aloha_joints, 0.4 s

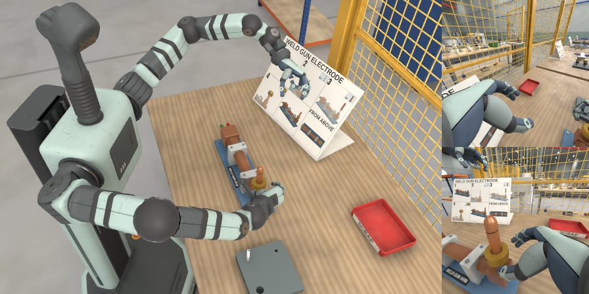R joints 115 16 33 87 -22 -17 -7, 535 53 979, -39 65 -65, 86 50 -1, 50, tips 13 8 104, 20 70 105, 5 70 105, -9 34 56. L joints 131 65 62 81 43 -35 -34, 573 312 1148, 2 -74 -68, -100 -3 1, 49, tips 13 -8 104, 20 -70 106, 5 -71 105, -9 -34 56. Torso joints 724. Base. Camera 580 -649 1909, -17 66 -73, 97 23 -2
[2.286, 1.137, 1.085, 1.416, 0.756, -0.605, -0.596, 0.61, 0.013, -0.008, 0.104, 0.020, -0.070, 0.106, 0.005, -0.071, 0.105, -0.009, -0.034, 0.056, 2.000, 0.273, 0.568, 1.514, -0.389, -0.301, -0.115, 0.62, 0.013, 0.008, 0.104, 0.020, 0.070, 0.105, 0.005, 0.070, 0.105, -0.009, 0.034, 0.056, 0.724, 0.000, 0.000, 0.000]

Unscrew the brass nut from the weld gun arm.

[2.287, 1.139, 1.085, 1.418, 0.757, -0.605, -0.597, 0.62, 0.013, -0.008, 0.104, 0.020, -0.070, 0.106, 0.005, -0.071, 0.105, -0.008, -0.034, 0.056, 2.001, 0.278, 0.565, 1.514, -0.392, -0.308, -0.118, 0.61, 0.013, 0.009, 0.104, 0.020, 0.071, 0.105, 0.005, 0.071, 0.105, -0.009, 0.034, 0.056, 0.724, 0.000, 0.000, 0.000]
